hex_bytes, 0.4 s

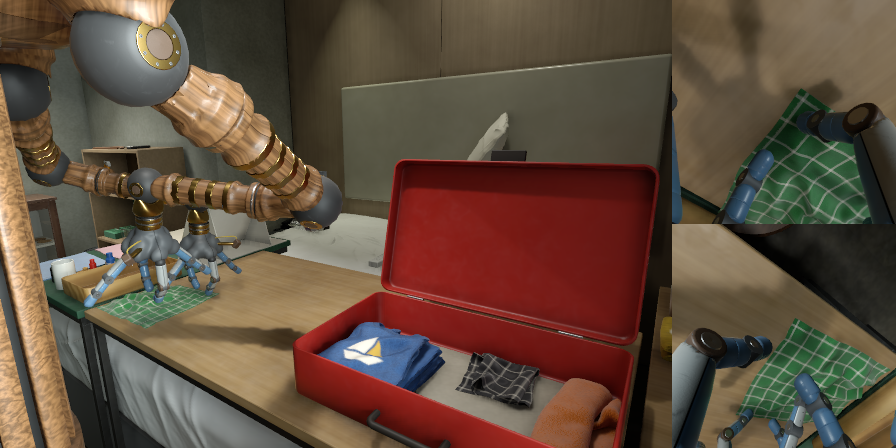R -483 399 1027, -14 98 15, -66 -21 72, 40, tips 0 -30 179, 146 0 157, 0 30 179, -146 0 158. L -437 479 1255, -9 99 7, 77 11 -63, 41, tips 0 31 179, 140 0 163, 0 -30 178, -146 0 157. Base. Camera 502, -1 23 97, 100 4 0

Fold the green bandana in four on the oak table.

87494B8FE8DA8207CDCBF8008008008008008008008008008008008008047F18286E28057D5BD48007D77F7800800800800800800800800800800800800
